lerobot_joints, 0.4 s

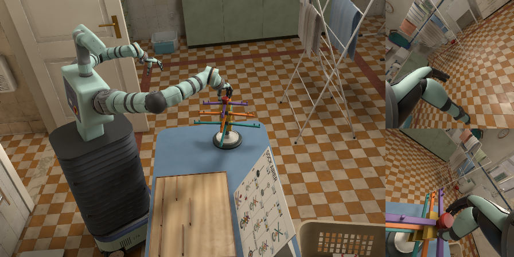R joints 103 94 -93 86 125 -59 13, 566 -435 263, 0 -1 -100, 97 25 0, 41, tips 12 13 105, 20 66 105, 5 66 105. L joints 49 65 -33 122 80 -101 88, 505 241 150, 0 0 -100, -100 0 0, 81, tips 13 10 103, 18 -89 104, 3 -90 105. Torso joints 223. Base. Camera -260 -1679 1256, 36 71 -61, 85 -52 -10
{"right_j1.pos": 102.9, "right_j2.pos": 93.9, "right_j3.pos": -93.4, "right_j4.pos": 86.3, "right_j5.pos": 124.7, "right_j6.pos": -59.4, "right_j7.pos": 12.6, "right_grip.pos": 50, "right_thumb_x.pos": 12.1, "right_thumb_y.pos": 12.5, "right_thumb_z.pos": 104.7, "right_index_x.pos": 19.7, "right_index_y.pos": 66.0, "right_index_z.pos": 105.4, "right_middle_x.pos": 5.2, "right_middle_y.pos": 65.6, "right_middle_z.pos": 104.9, "left_j1.pos": 49.3, "left_j2.pos": 65.3, "left_j3.pos": -32.8, "left_j4.pos": 121.8, "left_j5.pos": 80.4, "left_j6.pos": -101.2, "left_j7.pos": 88.0, "left_grip.pos": 100, "left_thumb_x.pos": 12.7, "left_thumb_y.pos": 10.3, "left_thumb_z.pos": 103.3, "left_index_x.pos": 17.8, "left_index_y.pos": -89.0, "left_index_z.pos": 104.3, "left_middle_x.pos": 3.5, "left_middle_y.pos": -89.5, "left_middle_z.pos": 105.2, "t1.pos": 222.8, "forward.pos": 0.0, "left.pos": 0.0, "turn_left.pos": 0.0}

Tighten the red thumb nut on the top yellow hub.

{"right_j1.pos": 89.9, "right_j2.pos": 80.4, "right_j3.pos": -75.6, "right_j4.pos": 56.2, "right_j5.pos": 162.6, "right_j6.pos": -95.3, "right_j7.pos": -38.2, "right_grip.pos": 50, "right_thumb_x.pos": 12.4, "right_thumb_y.pos": 12.6, "right_thumb_z.pos": 104.9, "right_index_x.pos": 19.6, "right_index_y.pos": 65.9, "right_index_z.pos": 105.4, "right_middle_x.pos": 5.2, "right_middle_y.pos": 65.7, "right_middle_z.pos": 104.9, "left_j1.pos": 49.0, "left_j2.pos": 65.0, "left_j3.pos": -32.9, "left_j4.pos": 121.6, "left_j5.pos": 79.9, "left_j6.pos": -100.9, "left_j7.pos": 87.8, "left_grip.pos": 100, "left_thumb_x.pos": 12.7, "left_thumb_y.pos": 10.3, "left_thumb_z.pos": 103.3, "left_index_x.pos": 17.8, "left_index_y.pos": -89.0, "left_index_z.pos": 104.3, "left_middle_x.pos": 3.5, "left_middle_y.pos": -89.5, "left_middle_z.pos": 105.3, "t1.pos": 225.0, "forward.pos": 0.0, "left.pos": 0.0, "turn_left.pos": 0.0}
